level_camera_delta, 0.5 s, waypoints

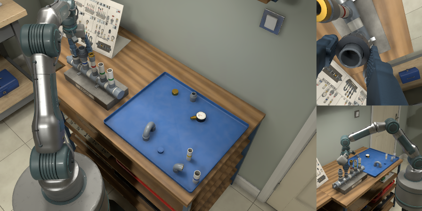R -382 1005 1139, 0 100 0, -99 0 -11, 56. Base. Camera 1209, 1 78 63, 100 -1 0

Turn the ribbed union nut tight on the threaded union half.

R503501515500561500499 B500500500
